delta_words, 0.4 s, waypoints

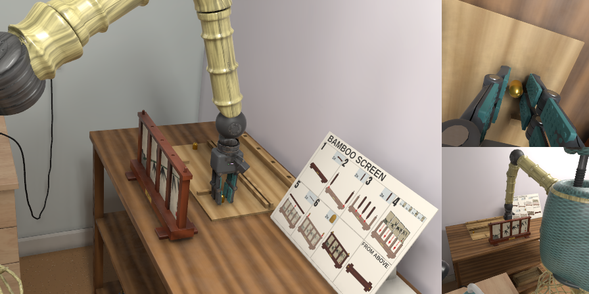R 87 817 1388, 0 100 0, -91 0 -41, 26. Base. Camera 849, 4 43 90, 99 -10 0

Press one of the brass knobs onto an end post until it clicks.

R left 2 tipaway 0 close 26 B500500500
